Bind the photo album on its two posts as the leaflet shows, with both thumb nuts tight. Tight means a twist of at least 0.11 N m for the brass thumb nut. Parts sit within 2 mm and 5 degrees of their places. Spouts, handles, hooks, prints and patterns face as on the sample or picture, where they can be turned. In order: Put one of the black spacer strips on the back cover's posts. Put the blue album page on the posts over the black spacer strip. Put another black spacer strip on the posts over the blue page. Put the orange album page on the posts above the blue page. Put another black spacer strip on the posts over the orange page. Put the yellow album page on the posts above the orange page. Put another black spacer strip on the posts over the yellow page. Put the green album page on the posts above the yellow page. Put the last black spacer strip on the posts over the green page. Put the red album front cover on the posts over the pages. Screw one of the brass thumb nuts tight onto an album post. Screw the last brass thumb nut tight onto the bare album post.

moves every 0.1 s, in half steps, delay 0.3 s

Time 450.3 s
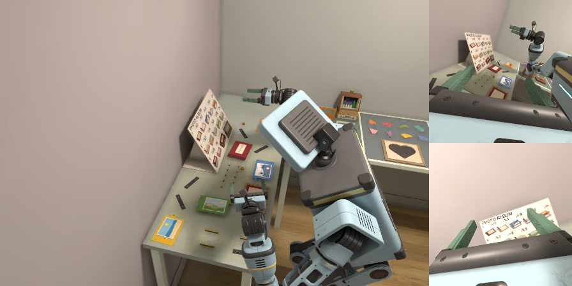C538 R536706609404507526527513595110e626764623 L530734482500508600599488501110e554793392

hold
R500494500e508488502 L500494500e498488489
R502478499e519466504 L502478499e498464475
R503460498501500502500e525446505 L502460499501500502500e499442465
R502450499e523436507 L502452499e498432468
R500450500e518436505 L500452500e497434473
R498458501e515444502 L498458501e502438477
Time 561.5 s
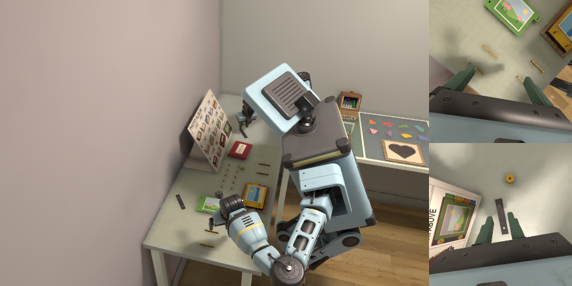C538 R543793662490595530594500533032e620717661 L508779465492594533597500525106e552731380

hold
hold
hold
hold
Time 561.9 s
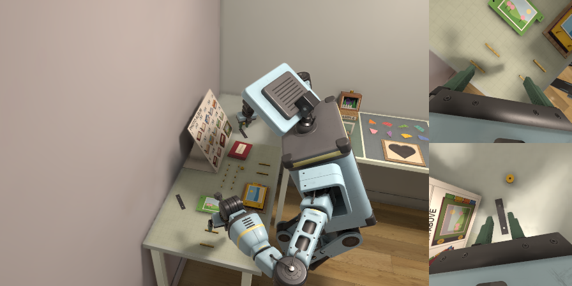C538 R543793662490595530594500533032e620717661 L507779464491594533597500525106e553730380

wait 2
R500510500498500501500
R500522500
R500532500500502500500
R502536499
R500532500500502500500
R500526500
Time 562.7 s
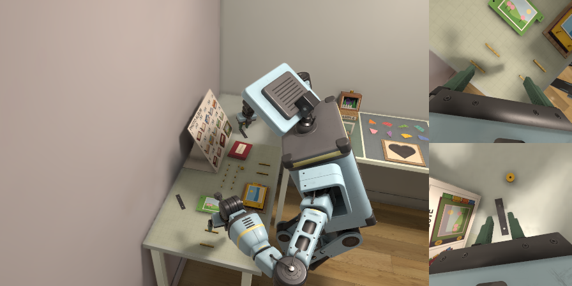C538 R543796662489595529594500533032e619718661 L507779464491594533597500525106e553730380

R500518500
R500510500
R500506500
hold
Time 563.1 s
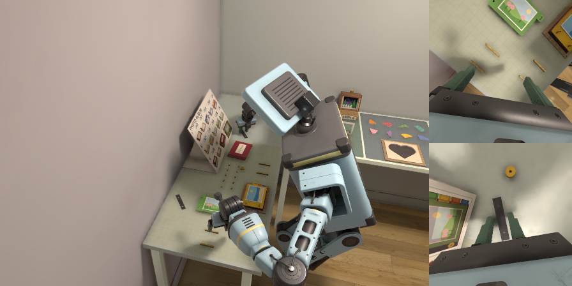C538 R543803662490595529595500532032e617720661 L507779464491594533597500525106e553730380

hold
R500504500499500498484
hold
hold
hold
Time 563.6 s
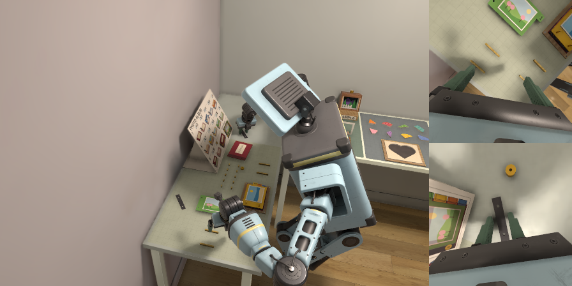C538 R543804662490595530595500532032e617720661 L507779464491594533597500525106e553730380

hold
R503504501500500500500
hold
hold
R503496501
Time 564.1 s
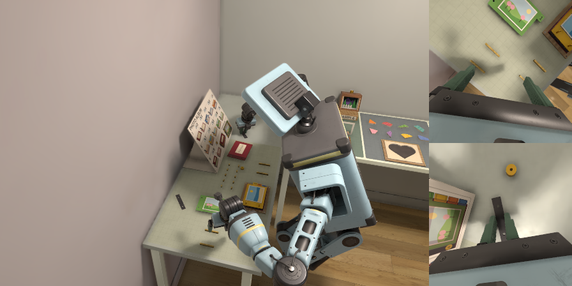C538 R542804662490595529595500532019e617720661 L507779464491594533597500525106e553730380

R502486499
R498466497500496500500
R495452489500494500500
R491448463500490500500
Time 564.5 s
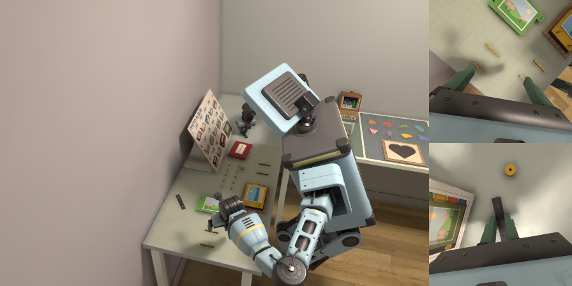C538 R543802662490595529595500532019e618719661 L507779464491594533597500525106e553730380

R481454434500484500500
R476466414500482500500
R472478404500482500500
R471486400498482501500
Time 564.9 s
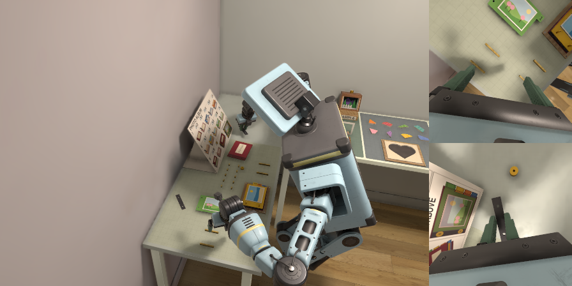C538 R541792654488595528592500539019e618718661 L507779464491594533597500525106e553730380

R469492396498482501500
R472494397499482498500e426548495
R474494396500482500500
R476492396500480500500
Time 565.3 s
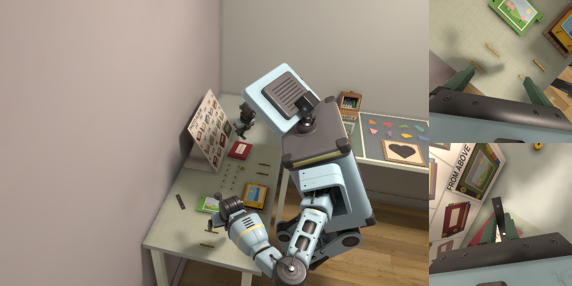C538 R534788632484595526586501552019e607727661 L507779464491594533597500525106e553730380

R481494393499480498500
R486494393500482500500
R490494392500482500500
R494494394500482500500e406524453
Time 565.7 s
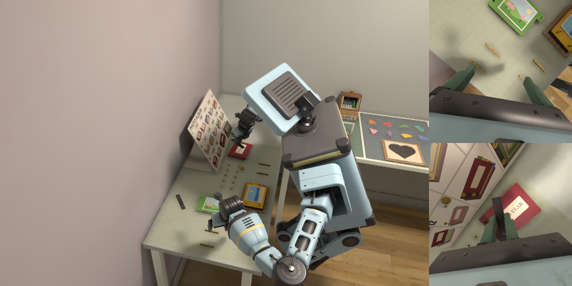C538 R530786609480595523577500564019e588738657 L507779464491594533597500525106e553730380

R498494392498482501500e402496451
R502492392497480499500e401480445
R506492394499480498500e401468438
R510492394500482500500e401458428
